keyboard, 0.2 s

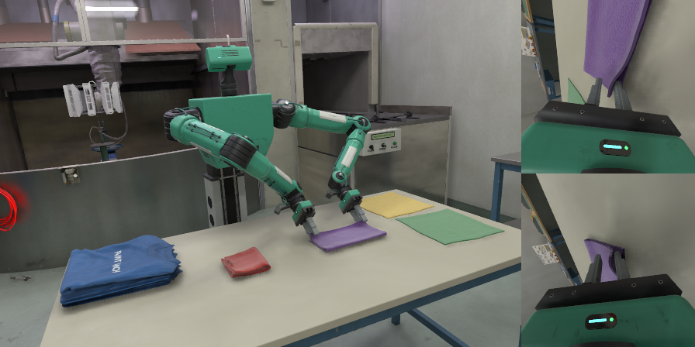R 163 553 1237, 32 65 -69, -28 76 59, 24. L 374 552 1335, 32 65 -69, -28 76 59, 24. Base. Camera 1383, -2 23 97, 100 7 0

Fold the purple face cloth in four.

R> a3 r5 w7 i1 L> a3 r4 w7
